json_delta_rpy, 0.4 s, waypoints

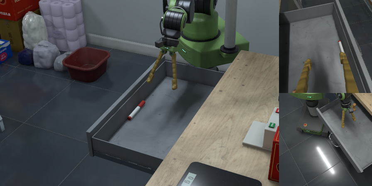R 419 479 145, 33 28 -90, 70 -71 3, 96. Camera 899 1936 1103, -21 -81 -55, -96 29 -6

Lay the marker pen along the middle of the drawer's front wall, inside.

{"done": true}
